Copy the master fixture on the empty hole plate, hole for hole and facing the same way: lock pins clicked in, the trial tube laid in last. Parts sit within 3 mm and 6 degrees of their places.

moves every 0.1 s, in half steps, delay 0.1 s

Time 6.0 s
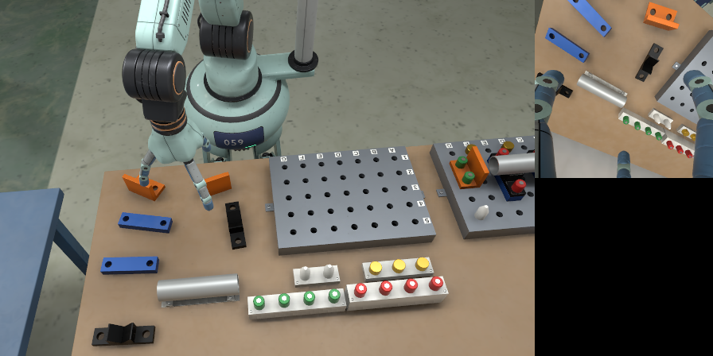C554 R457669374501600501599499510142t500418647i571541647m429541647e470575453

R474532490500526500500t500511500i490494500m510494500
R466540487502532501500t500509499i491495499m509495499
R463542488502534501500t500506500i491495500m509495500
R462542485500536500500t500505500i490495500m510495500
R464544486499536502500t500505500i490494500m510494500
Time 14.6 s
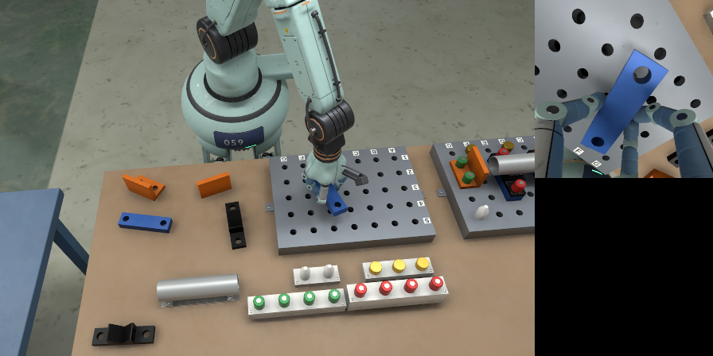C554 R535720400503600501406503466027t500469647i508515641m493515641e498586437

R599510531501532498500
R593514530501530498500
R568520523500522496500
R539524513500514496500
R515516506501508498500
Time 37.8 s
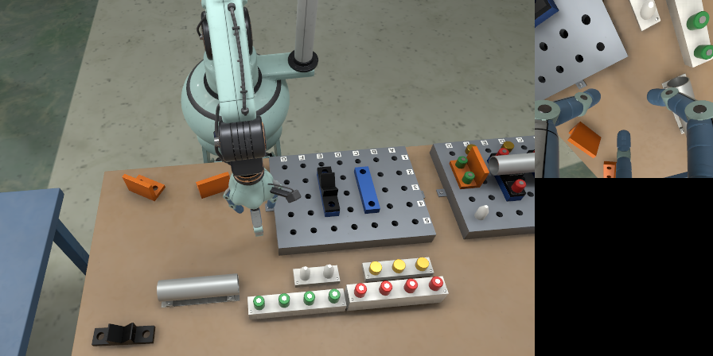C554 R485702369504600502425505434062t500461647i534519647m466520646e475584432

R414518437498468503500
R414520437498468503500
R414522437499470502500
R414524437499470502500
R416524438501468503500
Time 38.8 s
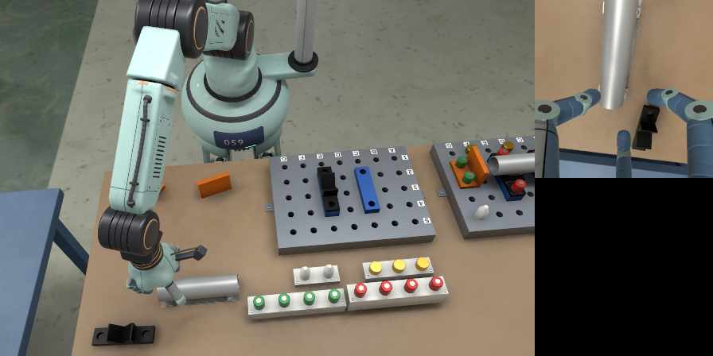C554 R439715333502600505476505403062t500461647i534519647m466520646e455614404

R419534440499470502500
R421538441499470502500
R435536449499474502500
R452534463499480502500
R472524480499486502500
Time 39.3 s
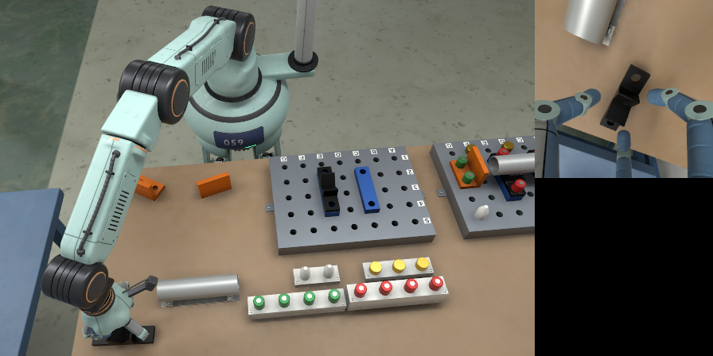C554 R419724318500600505502505400062t500461647i534520647m466520646e444642394

R489512491
hold
hold
hold
R500512500500504500500
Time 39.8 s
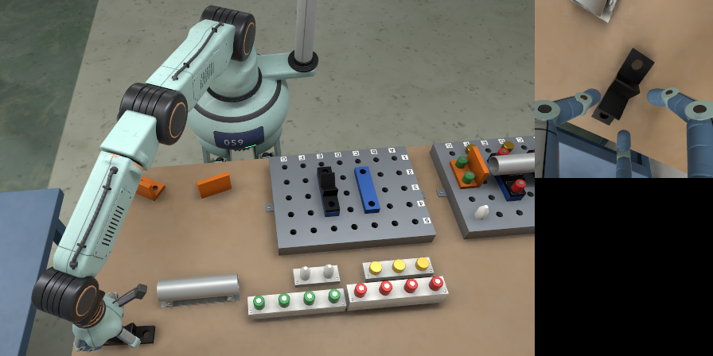C554 R417726316500600505506505400062t500461647i534519647m466520646e443645394

R499526502500506500500
R497534501
R498534499
R500532500
R500528500
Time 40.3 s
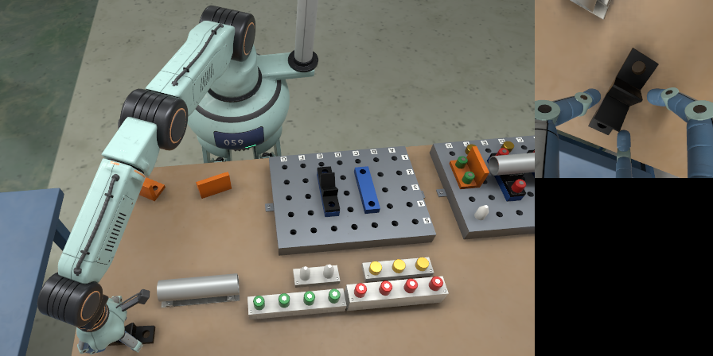C554 R416734316500600505504505400062t500461647i534519647m466520646e443650393

R500520500
R500512500
hold
R500502500
hold
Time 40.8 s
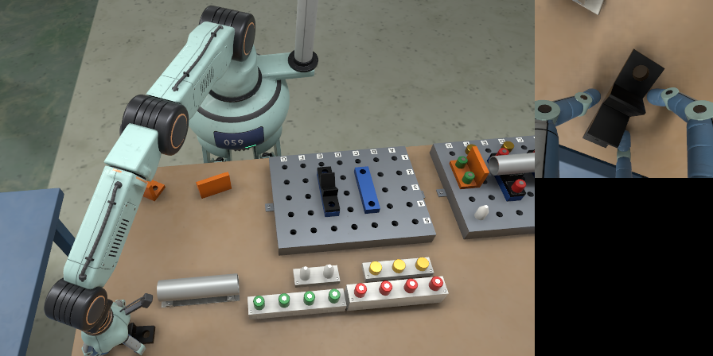C554 R416738316500600505504505400062t500461647i534519646m466520646e443652393

hold
Rt500512500i490494500m510494500
R498502499
Rt500513500i490494500m510494500
R499502497497500501500t500503499i499499500m504497500
R499502497t500512495i490493495m510493495
R500502500500498500500t500522491i479486489m520486489
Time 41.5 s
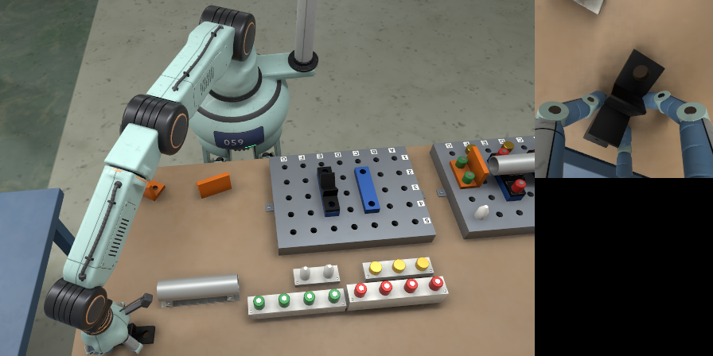C554 R416738316500600504504504400046t500467648i526516647m474516647e443651393

Rt500529487i472482484m526482484
R500500500500500500500t500527488i476483486m523483486
Rt500529487i484483489m517483489
Ri491483492m510484492
Ri488484490m513485490
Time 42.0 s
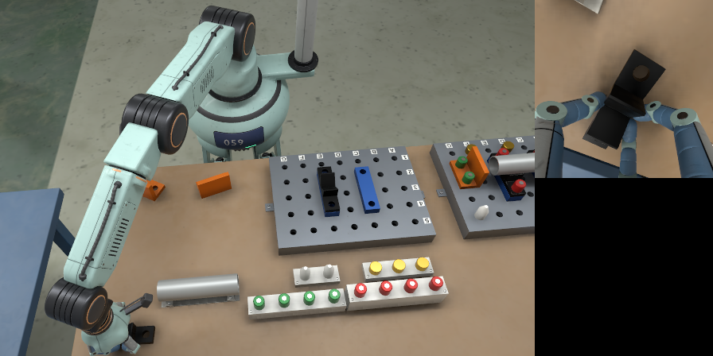C554 R416738316500600504504504400028t500469647i509514641m490514641e443651393

hold
R498498499
R501492498
R503474502500504500500
R510452506500510500500
R530432517497516501500
R551422531497522501500
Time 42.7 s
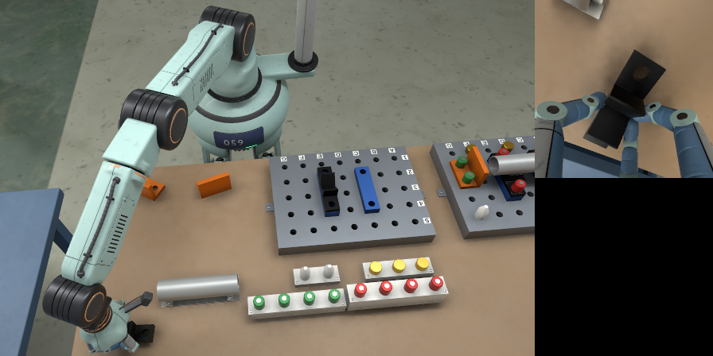C554 R418732317500600504499504400027t500469647i508515641m492515641e445640394

R568428541500524500500
R577442546501524498500
R582452549501526498500
R583458552500526500500
R585462553502524501500
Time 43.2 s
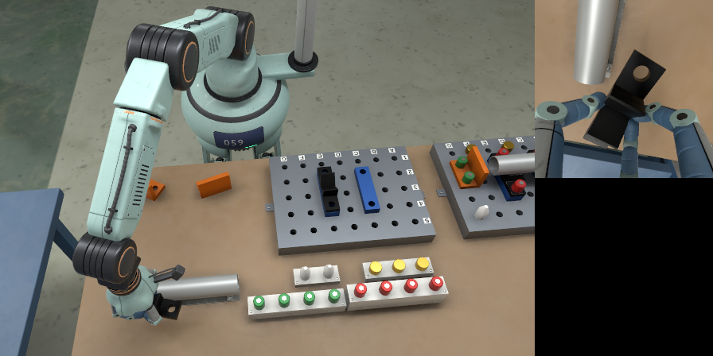C554 R437716330500600502475502403027t500469647i508515641m493515640e457612405

R587466554503524499500
R588470552501526498500
R588474552501526498500
R589476553501524498500
R589478553501524498500
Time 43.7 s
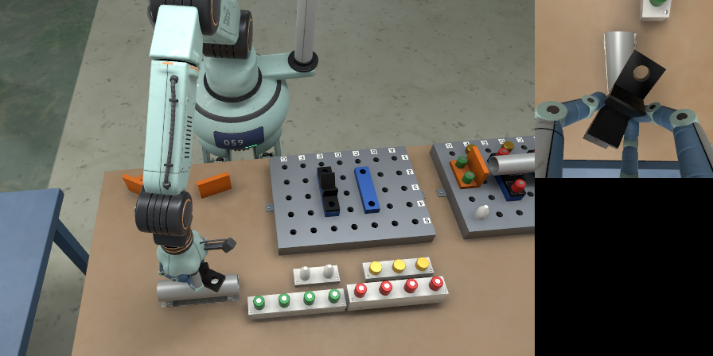C554 R461709345500600502453502412027t500469647i508515641m493515640e468596417

R588480555501526498500
R588482555501526498500
R591484554501524498500
R589486553501524498500
R589488553501526498500
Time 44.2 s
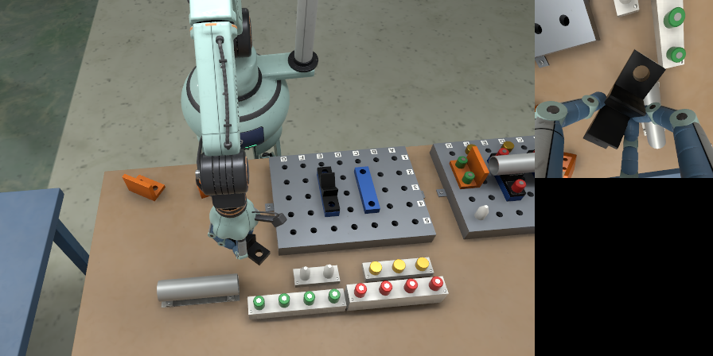C554 R485705361501600502433502425027t500469647i508515641m493515640e478587428

R587490554501526498500
R588492555502524497500
R591492554502524497500
R591496554501526498500
R589498553501526498500
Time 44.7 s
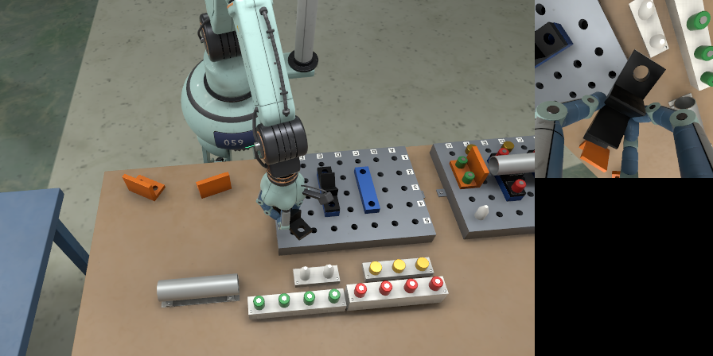C554 R509704376502600502417502444027t500469647i508515641m493515640e485583437

R588500555501524498500
R590502556500524496500
R590506556500526496500
R589510553501526498500
R586514551501524498500
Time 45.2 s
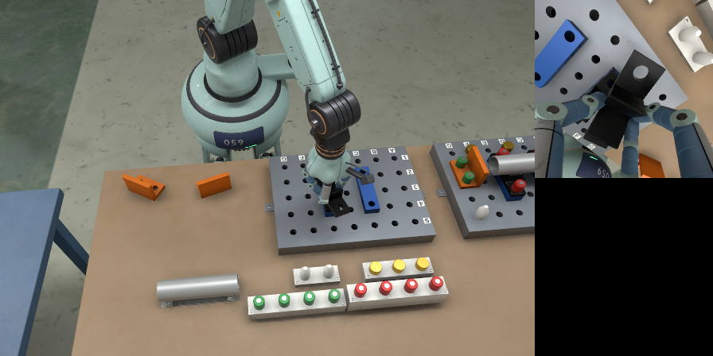C554 R534706392503600500406503465027t500469647i508515641m493515640e494583441

R584522550502524497500
R579534547502524497500
R568544541502524497500
R547546527501518498500
R521540512501510498500
